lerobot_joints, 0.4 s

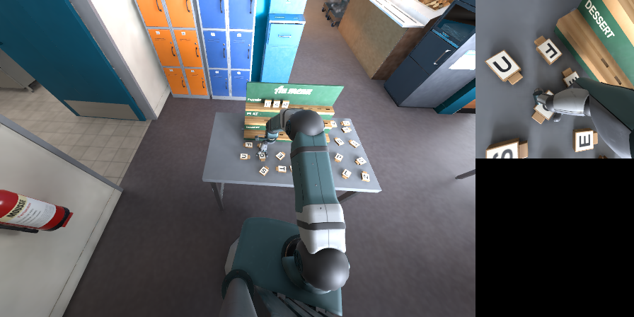R joints -18 63 78 39 -1, 565 180 8, -57 -20 -80, 75 26 -60, 0, tips 65 54 106, 21 42 63, 5 42 112. Torso joints 710. Base. Head 16 58. Camera 7 193 828, 51 15 -84, 28 -96 0
{"j1.pos": -18.0, "j2.pos": 62.8, "j3.pos": 78.4, "j4.pos": 38.9, "j5.pos": -0.8, "grip.pos": 0, "thumb_x.pos": 64.6, "thumb_y.pos": 54.1, "thumb_z.pos": 105.5, "index_x.pos": 20.8, "index_y.pos": 41.7, "index_z.pos": 63.3, "middle_x.pos": 5.0, "middle_y.pos": 41.5, "middle_z.pos": 112.1, "t1.pos": 710.3, "forward.pos": 0.0, "left.pos": 0.0, "turn_left.pos": 0.0, "pan.pos": 16.2, "tilt.pos": 57.6}

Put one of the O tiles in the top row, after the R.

{"j1.pos": -18.1, "j2.pos": 63.1, "j3.pos": 78.2, "j4.pos": 38.8, "j5.pos": -0.8, "grip.pos": 0, "thumb_x.pos": 64.6, "thumb_y.pos": 53.8, "thumb_z.pos": 105.6, "index_x.pos": 20.1, "index_y.pos": 41.7, "index_z.pos": 63.4, "middle_x.pos": 4.9, "middle_y.pos": 42.4, "middle_z.pos": 111.9, "t1.pos": 710.2, "forward.pos": 0.0, "left.pos": 0.0, "turn_left.pos": 0.0, "pan.pos": 16.1, "tilt.pos": 57.6}
